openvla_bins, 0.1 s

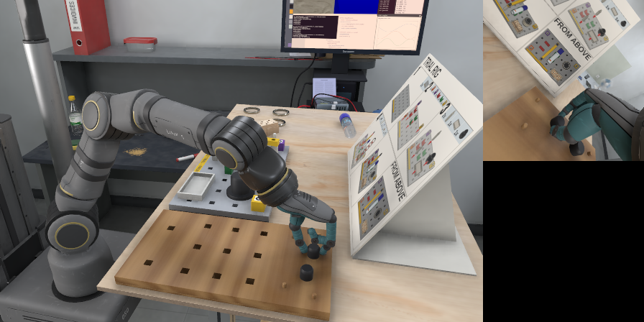R 118 141 630, 8 90 43, 97 3 -23, 8, tips 13 24 104, 13 54 105, 5 37 62. Base. Camera 438, -1 -90 -44

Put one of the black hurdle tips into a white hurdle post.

127 118 128 128 128 128 0 128 129 128 128 127 128 128 128 128 128 128 128
